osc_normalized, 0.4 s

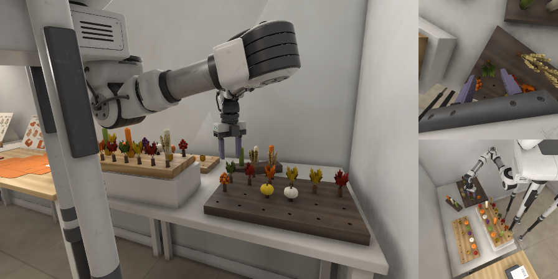R 603 -32 145, 0 1 -100, 94 -35 0, 54. Base. Camera 49 -531 382, 65 72 -23, 73 -68 -5

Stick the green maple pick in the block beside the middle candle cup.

[0.005, -0.001, -0.122, 0.000, 0.000, 0.000, 0.01, 0.000, 0.000, 0.000]
